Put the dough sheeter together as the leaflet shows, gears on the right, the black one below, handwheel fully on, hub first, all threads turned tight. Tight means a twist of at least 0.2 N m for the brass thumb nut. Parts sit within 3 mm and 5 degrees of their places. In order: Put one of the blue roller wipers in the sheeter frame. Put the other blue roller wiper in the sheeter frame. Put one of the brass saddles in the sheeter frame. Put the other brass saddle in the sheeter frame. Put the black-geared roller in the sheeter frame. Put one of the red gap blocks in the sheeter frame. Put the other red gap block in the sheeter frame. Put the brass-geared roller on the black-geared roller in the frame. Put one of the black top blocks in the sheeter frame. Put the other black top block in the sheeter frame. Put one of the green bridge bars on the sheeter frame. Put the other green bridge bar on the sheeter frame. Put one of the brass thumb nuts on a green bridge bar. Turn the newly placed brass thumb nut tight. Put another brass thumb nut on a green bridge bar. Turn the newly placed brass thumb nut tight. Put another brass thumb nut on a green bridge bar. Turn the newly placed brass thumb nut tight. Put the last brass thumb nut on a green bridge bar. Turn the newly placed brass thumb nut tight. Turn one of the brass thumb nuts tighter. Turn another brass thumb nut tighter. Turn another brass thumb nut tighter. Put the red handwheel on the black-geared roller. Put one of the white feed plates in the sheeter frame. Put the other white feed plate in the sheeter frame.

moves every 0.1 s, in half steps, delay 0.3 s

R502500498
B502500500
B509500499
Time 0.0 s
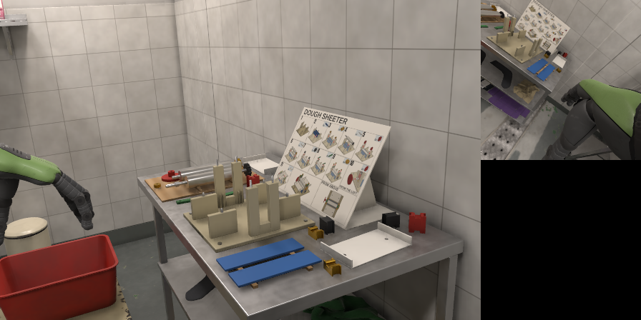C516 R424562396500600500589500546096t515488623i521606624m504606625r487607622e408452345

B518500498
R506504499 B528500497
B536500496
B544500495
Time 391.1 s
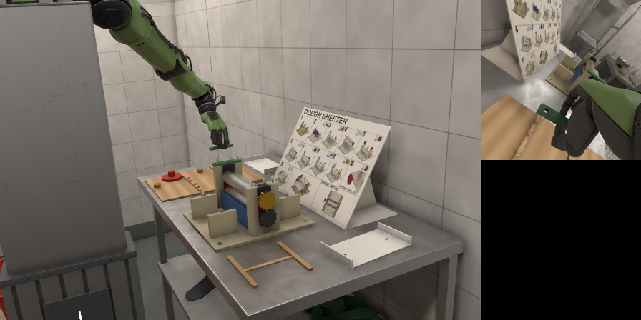C516 R476599632500600499543500410006t518532606i519560608m507545563r490543556e446517591

B499500473
B500500464
B501500456
R501498496 B501500448
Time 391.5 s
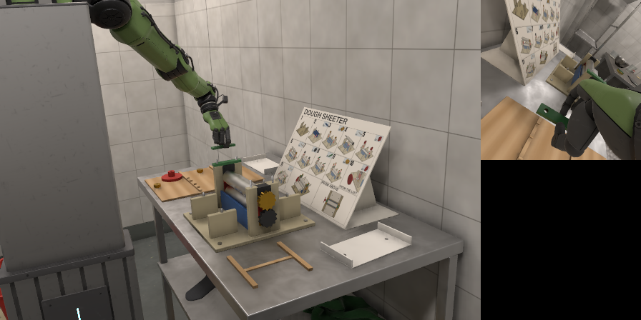C516 R482598628500600500540500408006t518532606i519560608m507545563r490543556e451517588

B500500441
R502496491 B500500435
B500500430
B500500425
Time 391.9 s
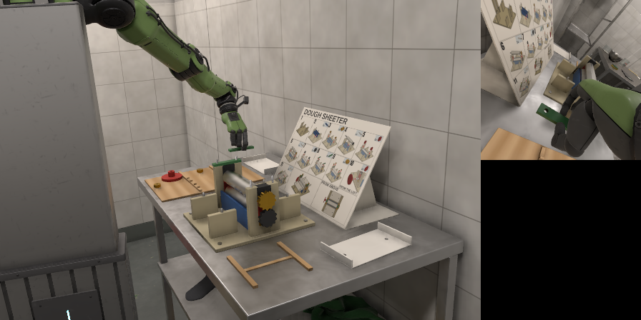C516 R501598614500600500527500404006t518532606i519560608m507545563r490543556e465517578

B500500422
R499498496 B500500421
R499498494 B500500420
B500500421
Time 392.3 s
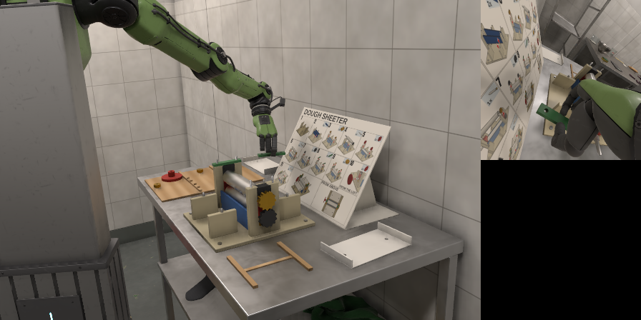C516 R523598591500600500508500400006t518532606i519560608m507545563r490543556e479517565

B500500422
B500500425
B500500429
B500500435
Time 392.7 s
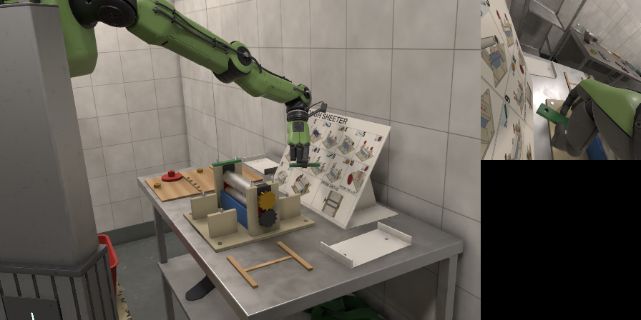C516 R546598552500600500481500402006t518532606i519560608m507545563r490543556e498517535

B500500441
R496498499 B500500448
B500500456
B500500465
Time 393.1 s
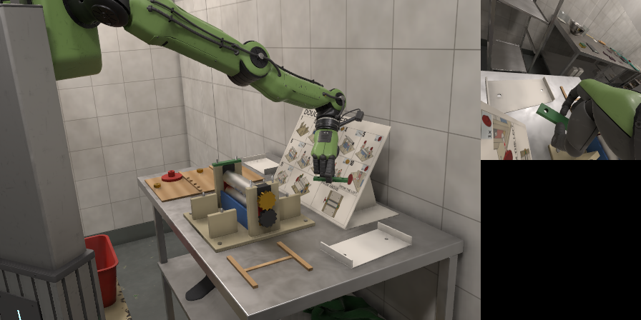C516 R556598518500600500461500408006t518532606i519560608m507545563r490543556e506517513

B500500475
R496498501 B500500484
R495498503
hold
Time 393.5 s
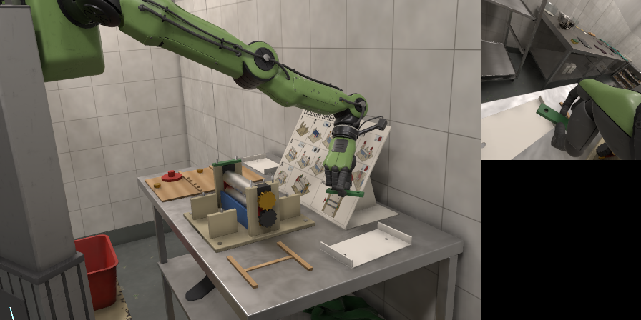C516 R558598499500600500450500413006t518532606i519560608m507545563r490543556e507517502

hold
hold
hold
hold
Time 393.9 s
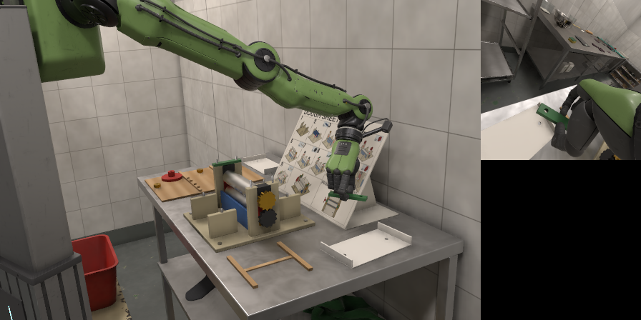C516 R558598495500600500448500415006t518532606i519560608m507545563r490543556e508517499

R503504497502490498500t501503498i500493496
R510510498503480497500
R512514498505474497500
R514514499505468495500
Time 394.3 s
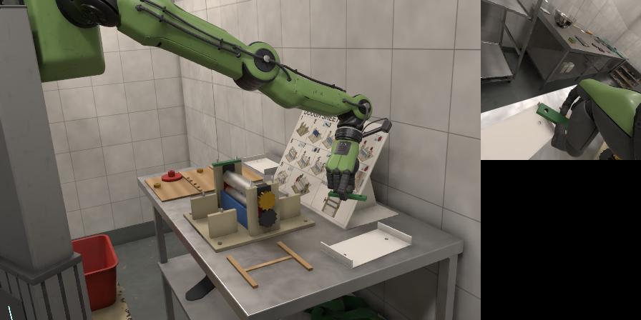C516 R558598495500600500448500415006t518532606i519560608m507545563r490543556e507517499

R512514498505464493500
R510514498505464493500
R507512496505464495500
R505510497505464493500
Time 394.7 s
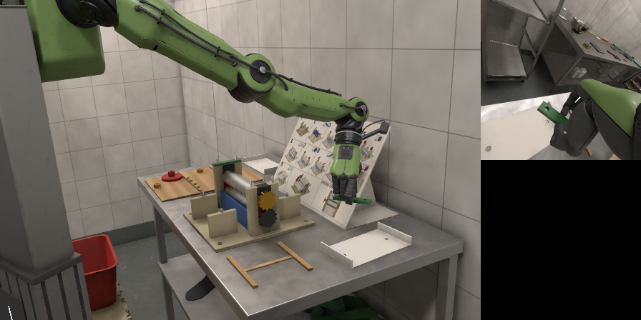C516 R562602495503600504468504405006t519532607i518560608m507545563r490543556e502528492

R502510498503466493500
R499508496503466493500
R499504496503464493500
R497502497502464491500
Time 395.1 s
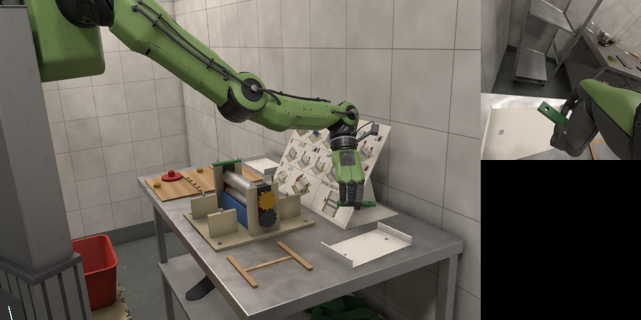C516 R564604495506600507492508401006t519532607i518560608m507545563r490543556e498534486

R495500497502464491500
R493500497501466494500t498503498
R491498498501466494500
R489498498500464492500
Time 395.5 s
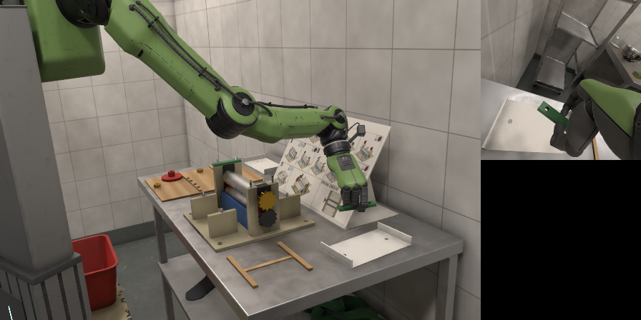C516 R564606495509599511523509403006t519532607i518560608m507545563r490543556e491541474

R489496498500464492500
R487494499500464492500
R487494499500466492500
R485494499498466492500
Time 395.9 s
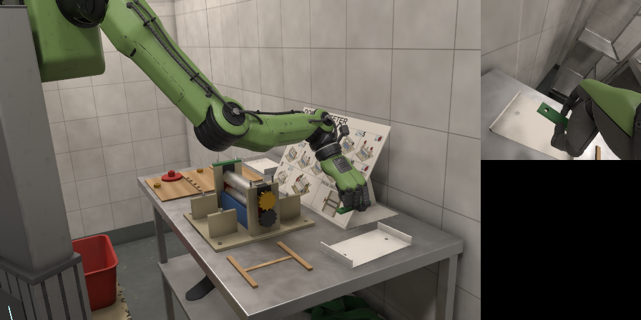C516 R562606495511599513549506413006t518532607i518560608m507545563r490543556e486543463

R484492501498464492500
R482492502498464492500
R482490500498466492500
R482490500498466492500
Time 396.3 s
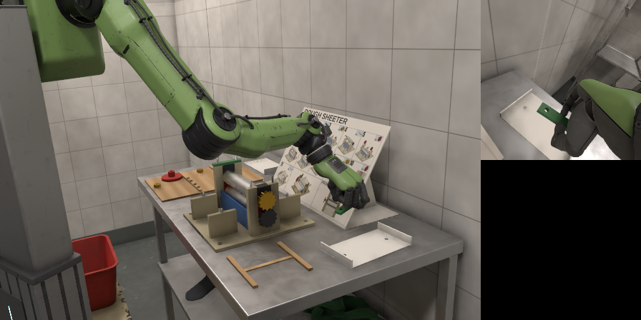C516 R560604496513598516570502429006t518532607i518560608m507545563r490543556e482543453

R480488500498464492500
R478488503498464492500
R478486503498466492500
R478486503496466493500
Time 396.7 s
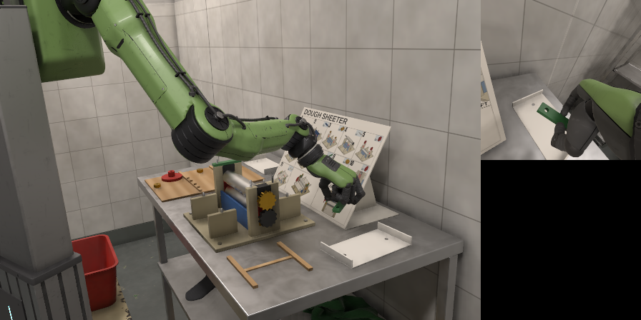C516 R556602496514598517585497447006t518532607i518560608m507545563r490543556e480541445

R478486503496464493500
R478488503499466494500
R484492501499480496500
hold
